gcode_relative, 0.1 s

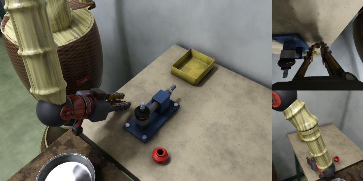R 459 -4 36, -11 78 -61, -99 -14 -1, 22. Camera 886 -322 665, -51 45 -73, 66 75 0

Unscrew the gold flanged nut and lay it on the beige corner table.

G91 G1 X0.2 Y-0.1 Z-2.1 A0.0 B0.0 C0.0 S13.7
